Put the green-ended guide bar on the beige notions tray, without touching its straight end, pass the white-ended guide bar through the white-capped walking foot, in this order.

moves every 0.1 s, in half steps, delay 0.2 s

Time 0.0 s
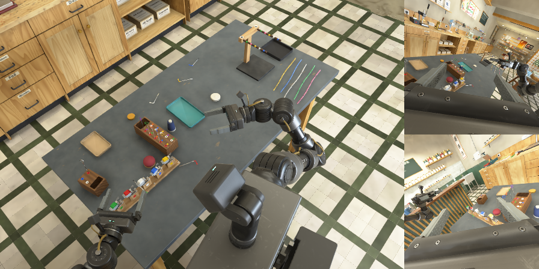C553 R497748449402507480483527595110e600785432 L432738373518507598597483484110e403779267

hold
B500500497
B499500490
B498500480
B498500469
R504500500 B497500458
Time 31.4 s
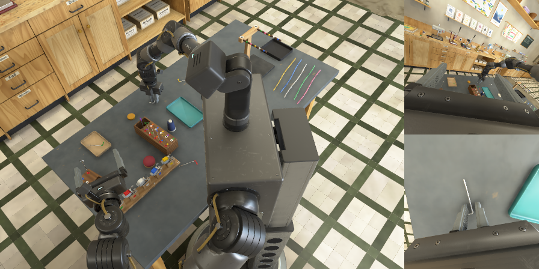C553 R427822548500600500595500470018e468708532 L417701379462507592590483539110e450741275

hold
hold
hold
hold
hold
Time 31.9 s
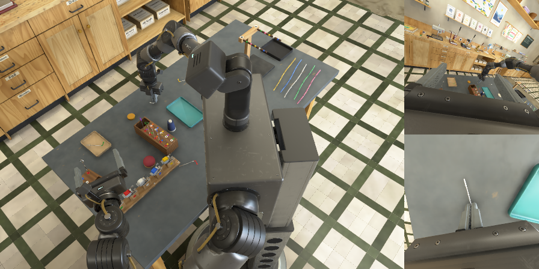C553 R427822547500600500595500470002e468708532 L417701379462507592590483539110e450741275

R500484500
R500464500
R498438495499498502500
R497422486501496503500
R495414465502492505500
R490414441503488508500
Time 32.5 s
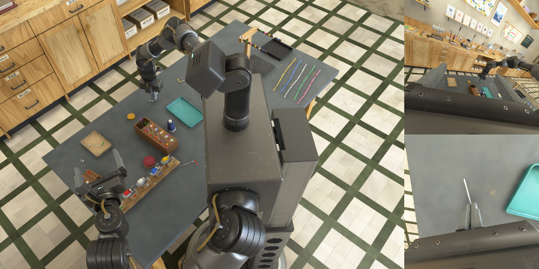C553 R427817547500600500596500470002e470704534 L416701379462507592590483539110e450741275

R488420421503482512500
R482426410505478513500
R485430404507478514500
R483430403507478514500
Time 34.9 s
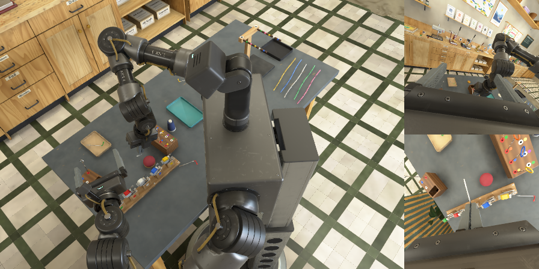C553 R429777434476597501581520555002e420680479 L416701379462507592590483539110e450742275

R537544394495478491500e485548404
R534548395496478489500e491550414
R527558412499482487500
R520570434503486484500
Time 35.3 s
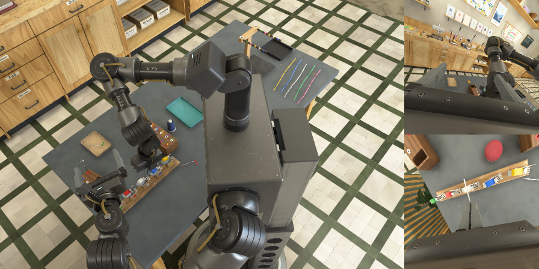C553 R437787410483598494572516567002e415693455 L417701379462507592590483539110e450741275

R508576466508492482500
R497572492511496481500
R489552510508500486500e507542514
R485526515503500493500e505524524
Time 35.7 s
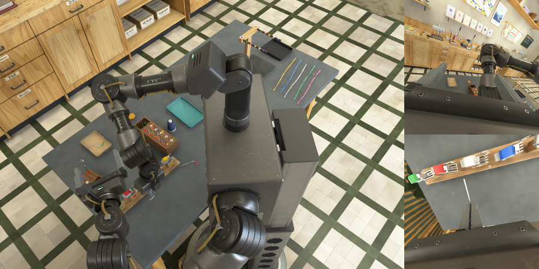C553 R440800399495600497568506573002e416705448 L417701379462507592590483539110e450741275

R488508512
hold
hold
hold
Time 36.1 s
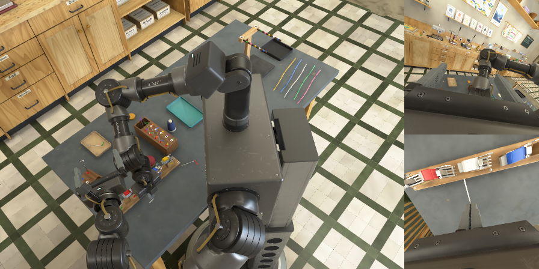C553 R437805401500600499568500573002e417708451 L416701379462507592590483539110e450741275

hold
R499500502
R496500505
R492500508
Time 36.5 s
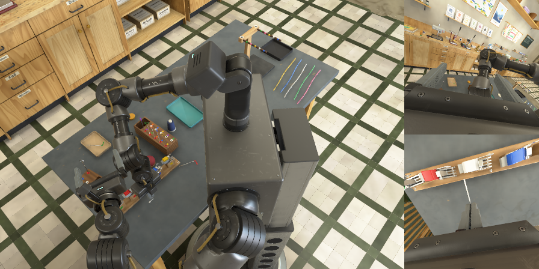C553 R437805401500600499568501573002e417708451 L417701379462507592590483539110e450742275

R490500509
R490500509
R490498509
R492498509
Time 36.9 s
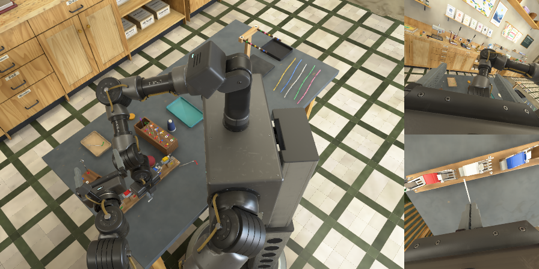C553 R436806402500600499568501573002e417708453 L417701379462507592590483539110e450742275

R492500509
R490500509
R490500509
R490500509
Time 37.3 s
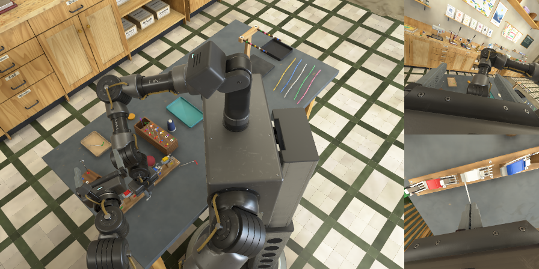C553 R434805404500600499568501573002e417707455 L417701379462507592590483539110e450742275

R492500509
R492500509
R492500509
R490500509
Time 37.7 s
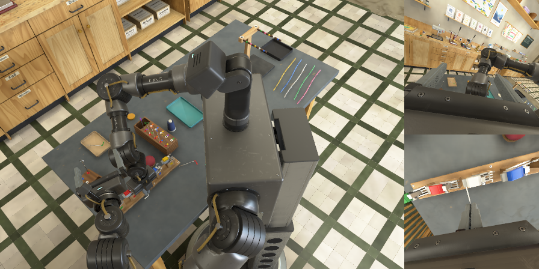C553 R432806406500600499568501573002e417707457 L417701379462507592590483539110e450742275

R490500509
R490498509
R492498509
R492500509
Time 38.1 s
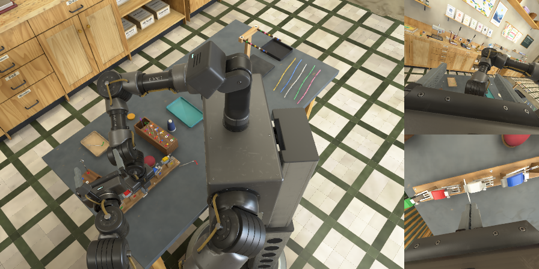C553 R430806407500600500568500573002e417706459 L417701379462507592590483539110e450742275

R492500509
R492500509
R492500509
R492500509
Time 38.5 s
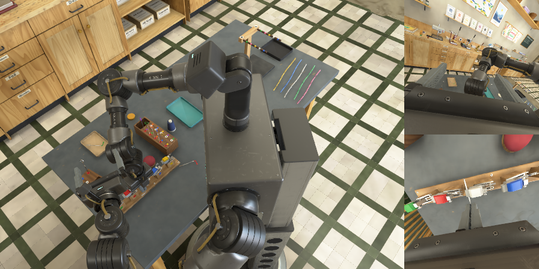C553 R429805409500600499568501573002e417706461 L417701379462507592590483539110e450742275

hold
hold
hold
R500500500500500500514
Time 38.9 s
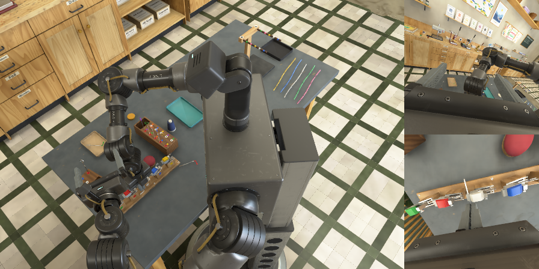C553 R427806410500600499568501573002e417706463 L416701379462507592590483539110e450742275

hold
hold
hold
R500496500500500500514
R500482500
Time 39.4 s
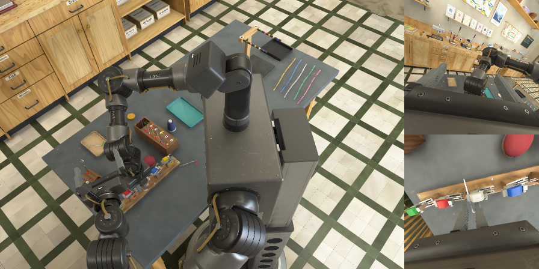C553 R427806410500600499568501573016e417706463 L417701379462507592590483539110e450742275

R503462499501500503521
R510436491494500513500
R519418482489500526500
R526412476484500537500e491442470
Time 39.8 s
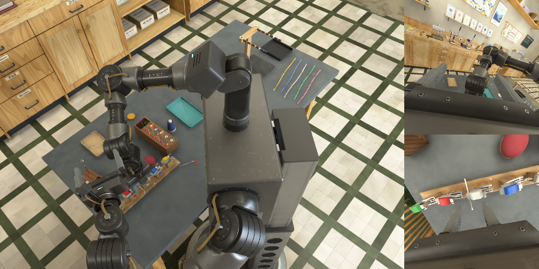C553 R428799410497600498568503573050e416701463 L416701379462507592590483539110e450742275

R527418472483500540500e490428432
R524434475485500535500e491430414
R516456483490500524500e496448422
R508478491495500511500e499476456
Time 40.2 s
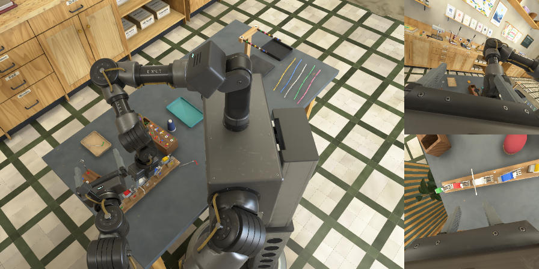C553 R432783405472595488564528572050e414688453 L417701379462507592591483539110e450742275

Re501490483
hold
hold
hold
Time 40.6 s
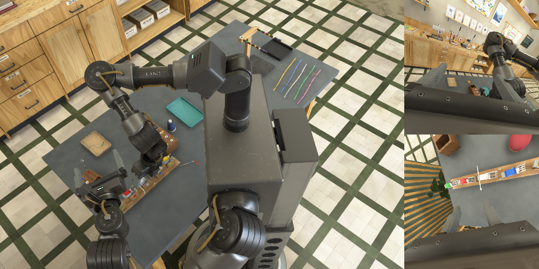C553 R433780404468594486563532571050e414685447 L417701379462507592590483539110e450741275

hold
hold
R502502501
hold
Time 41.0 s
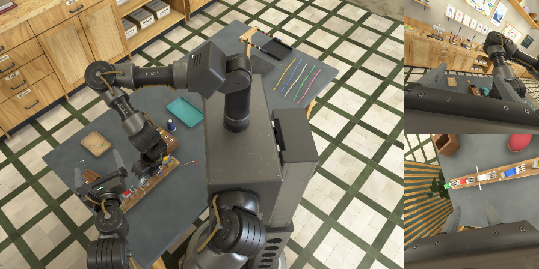C553 R433780404468594486563532571050e414685447 L417701379462507592590483539110e449741275

hold
hold
hold
hold
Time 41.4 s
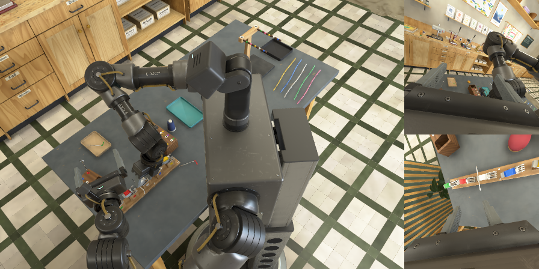C553 R434781404468594486563532571050e414685447 L417701379462507592590483539110e449742275

hold
hold
hold
hold
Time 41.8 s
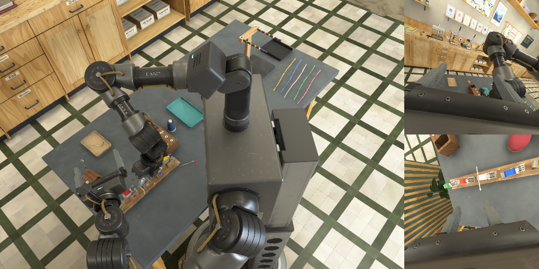C553 R434781404468594486563532571050e414685447 L417701379462507592590483539110e449742275

hold
hold
hold
hold
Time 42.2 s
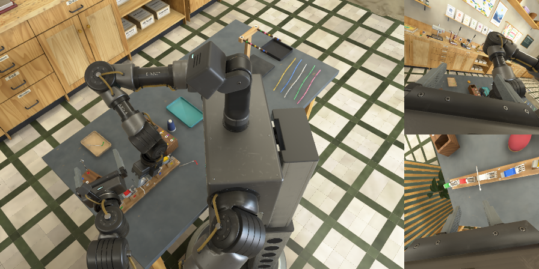C553 R434781404468594486563532571050e414685447 L417701379462507592590483539110e449742275

done
